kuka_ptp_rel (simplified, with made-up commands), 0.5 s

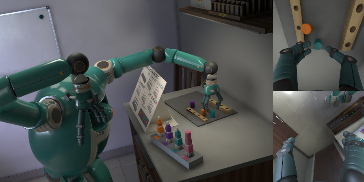R joints 29 125 19 119 135 -96 -47, 307 -315 346, 0 0 -100, 0 100 0, 126, tips 0 -75 146, 12 74 147, -12 74 147. L joints 95 72 -90 64 -76 75 54, 575 441 63, -1 0 -100, 73 68 -1, 39, tips 0 28 145, 12 -28 146, -12 -27 146. Torso joints 442. Base. Camera 861 -1082 832, -40 84 -37, 92 37 -14

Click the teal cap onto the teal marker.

L: PTP_REL {A1 -1.97, A2 -1.22, A3 -0.11, A4 -0.87, A5 -0.23, A6 -2.06, A7 -0.17}
L: GRIP(23.1)
L: SET_thumb({thumb_x 0.0, thumb_y 0.0, thumb_z 1.1})
L: SET_index({index_x 0.0, index_y 1.6, index_z 1.0})
L: SET_middle({middle_x 0.0, middle_y 1.4, middle_z 0.9})
